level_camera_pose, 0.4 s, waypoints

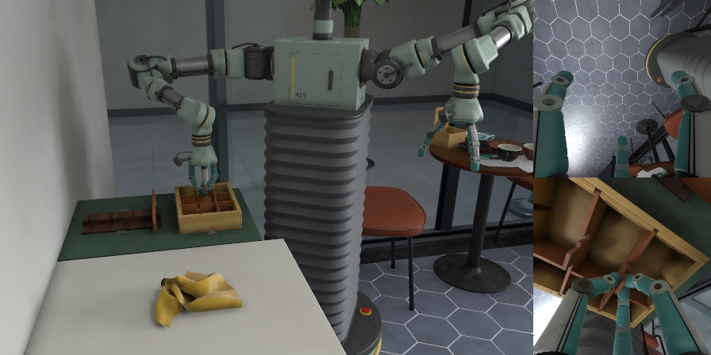R -193 577 1424, 2 100 -3, -22 3 97, 2, tips 0 -10 146, 5 6 145, -6 6 144. L 476 378 1173, 0 100 0, -95 0 33, 142, tips 0 82 147, 71 -41 147, -71 -41 147. Base. Camera 641, 0 35 94, 100 0 0
R452644606502600497478503597002t500500500i500500500m500500500 L619595543500600500405500533142t500500500i500500500m500500500 B500500500

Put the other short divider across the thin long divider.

R452639606502600497477503597017t500490500i509504500m492504500 L619595543500600500405500532142
